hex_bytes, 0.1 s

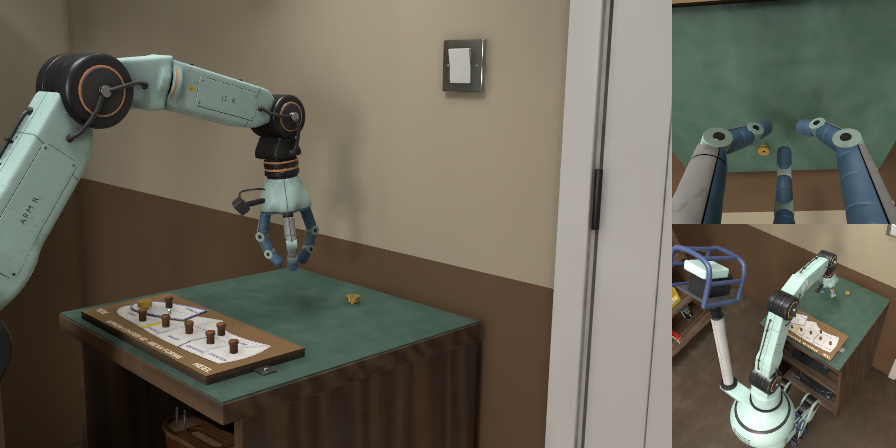R -78 324 1372, 9 99 7, -15 -5 99, 32, tips 0 -24 147, 21 12 147, -20 12 147. Base. Camera 414, 0 19 98, 100 0 0

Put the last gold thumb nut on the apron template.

72582783080B8167E4C72800800800800800800800800800800800800
